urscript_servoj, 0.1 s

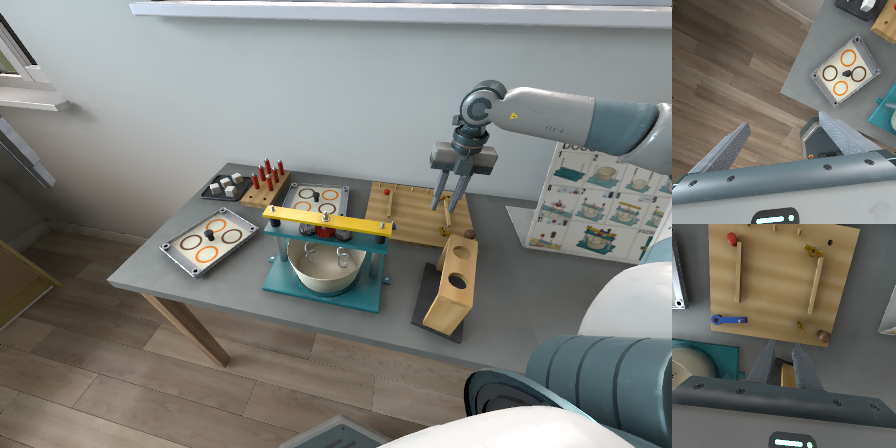R joints 115 76 -112 112 -84 90 -111, 495 -487 143, 0 0 -100, -57 -82 0, 32. L joints 118 43 -105 72 -72 101 -152, 678 386 312, 0 0 -100, 0 -100 0, 128. Torso joints 638. Base. Head -22 44. Camera 131 -32 567, 67 -27 -70, -37 -93 0
servoj([2.0124, 1.3324, -1.9544, 1.9463, -1.4611, 1.5733, -1.9400]) # right
rq_move(192) # right
servoj([2.0571, 0.7592, -1.8303, 1.2569, -1.2649, 1.7546, -2.6598]) # left
rq_move(0) # left
set_torso([0.638])
set_base([0.000, 0.000, 0.0000])
set_head([-0.3838, 0.7667])

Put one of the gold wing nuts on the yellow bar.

servoj([1.9534, 1.3801, -1.9699, 1.8918, -1.5108, 1.5241, -2.2474]) # right
set_base([0.000, 0.000, 0.0002])
set_head([-0.3813, 0.7669])
